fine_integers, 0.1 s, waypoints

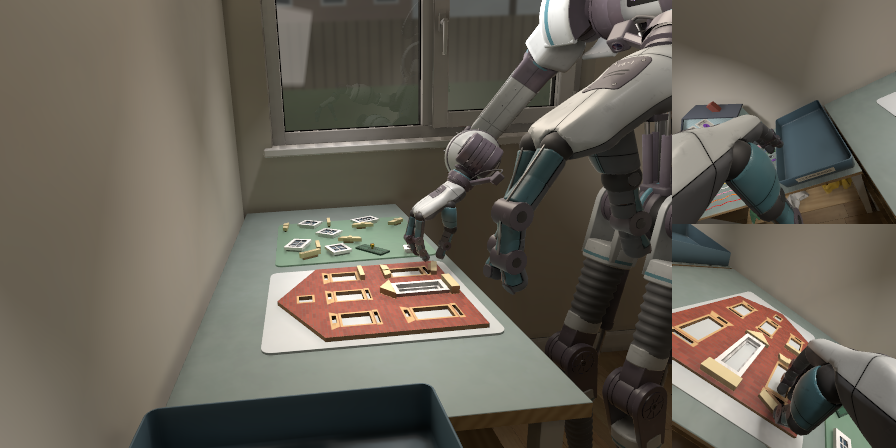R 461 -137 57, 1 0 -100, 98 -18 1, 17, tips 21 39 153, 29 77 155, 6 77 154. L 673 483 282, 0 0 -100, -100 0 0, 119, tips 21 13 152, 30 -130 154, 6 -130 154. Base. Camera 977 780 418, -28 -92 -26, -95 30 -5
46140,-13661,5728,24088,20053,129,1693,2129,3950,15296,2941,7672,15457,615,7692,15440,67258,48334,28187,-22225,22203,-2,11900,2136,1348,15195,2995,-12958,15361,580,-13009,15448,0,0,0

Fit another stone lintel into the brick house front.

45704,-15711,6324,24080,20054,122,2115,2129,3650,15296,2941,7972,15457,615,7942,15439,67258,48332,28149,-22220,22204,-7,11900,2134,1347,15195,2996,-12955,15362,580,-13005,15450,-1,40,0
